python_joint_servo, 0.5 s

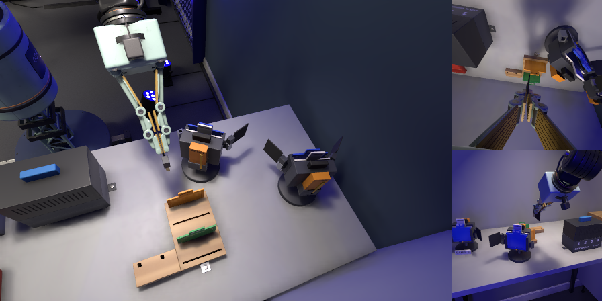R joints 41 33 124 -115 40 -26, 499 -673 230, 2 -79 -61, 100 3 1, 2. Torso joints 153. Camera 491 -982 714, 25 44 -86, 94 -34 10
arm.servo_j([0.721, 0.574, 2.171, -1.999, 0.690, -0.452])
arm.gripper.move(0.002)
torso.move(0.153)

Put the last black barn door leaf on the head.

arm.servo_j([0.538, 0.544, 2.224, -1.819, 0.723, -0.472])
arm.gripper.move(0.000)
